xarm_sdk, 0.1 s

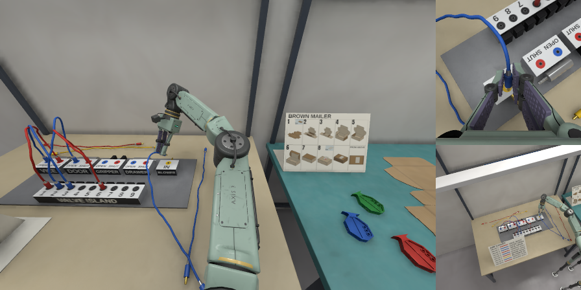R 757 259 129, -45 30 -84, 56 83 0, 14. Base. Camera 244 3 517, 82 2 -57, 3 -100 0
arm.set_servo_cartesian([756.5, 258.5, 128.7, -180.0, -32.9, 145.9])
arm.set_gripper_position(96)
base.move(0.0, 0.0, 0.0)

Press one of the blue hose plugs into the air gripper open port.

arm.set_servo_cartesian([743.9, 313.1, 133.7, -180.3, -45.3, 139.5])
arm.set_gripper_position(0)
base.move(0.0, -0.1, 0.0)
